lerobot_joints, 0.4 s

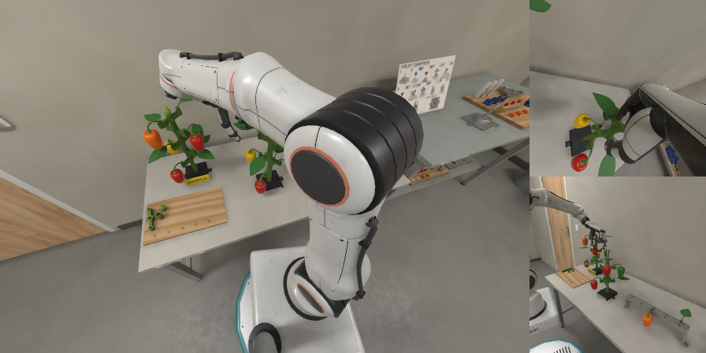R joints -37 9 94 -72 94 46, 561 183 372, -9 -25 -96, 84 -54 5, 31, tips 22 30 176, 22 103 178, 9 62 105, -14 58 91, -30 56 84. Torso joints 463. Base. Camera 15 150 801, 60 -6 -80, -9 -100 0
{"j1.pos": -36.8, "j2.pos": 8.6, "j3.pos": 94.5, "j4.pos": -71.5, "j5.pos": 93.6, "j6.pos": 46.3, "grip.pos": 23, "thumb_x.pos": 21.5, "thumb_y.pos": 30.1, "thumb_z.pos": 176.4, "index_x.pos": 21.5, "index_y.pos": 103.4, "index_z.pos": 178.2, "middle_x.pos": 8.6, "middle_y.pos": 61.9, "middle_z.pos": 104.8, "ring_x.pos": -13.9, "ring_y.pos": 57.5, "ring_z.pos": 91.4, "little_x.pos": -30.4, "little_y.pos": 56.1, "little_z.pos": 83.6, "t1.pos": 463.3, "forward.pos": 0.0, "left.pos": 0.0, "turn_left.pos": 0.0}

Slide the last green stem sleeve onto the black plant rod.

{"j1.pos": -48.8, "j2.pos": 11.2, "j3.pos": 98.8, "j4.pos": -72.1, "j5.pos": 94.8, "j6.pos": 62.6, "grip.pos": 23, "thumb_x.pos": 21.8, "thumb_y.pos": 30.1, "thumb_z.pos": 176.7, "index_x.pos": 21.4, "index_y.pos": 102.8, "index_z.pos": 178.1, "middle_x.pos": 8.5, "middle_y.pos": 62.1, "middle_z.pos": 105.3, "ring_x.pos": -13.9, "ring_y.pos": 57.6, "ring_z.pos": 93.6, "little_x.pos": -29.9, "little_y.pos": 55.1, "little_z.pos": 84.3, "t1.pos": 463.3, "forward.pos": 0.0, "left.pos": 0.0, "turn_left.pos": 0.0}
